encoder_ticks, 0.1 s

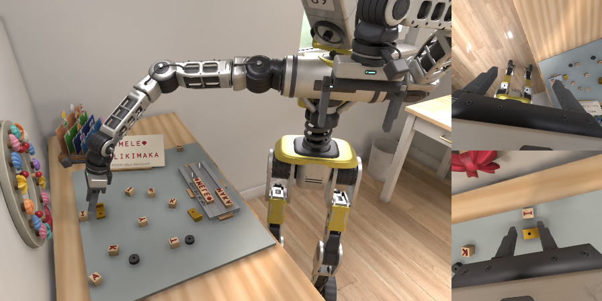R joints 56 88 -86 65 -90 45 37, 338 -707 75, 20 -28 -94, -82 -58 0, 41. L joints 136 0 -113 59 -40 98 -127, 442 -14 475, 0 0 -100, 0 -100 0, 110. Torso joints 485. Base. Camera 1026 -171 766, -83 -13 -54, -16 99 0
2680,3050,1067,2789,1020,2562,2466,41,3600,2050,761,2723,1594,3161,602,110,485,0,0,2048

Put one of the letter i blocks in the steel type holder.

2676,3004,1071,2709,1007,2552,2495,41,3601,2049,761,2723,1594,3161,602,110,485,0,0,2048
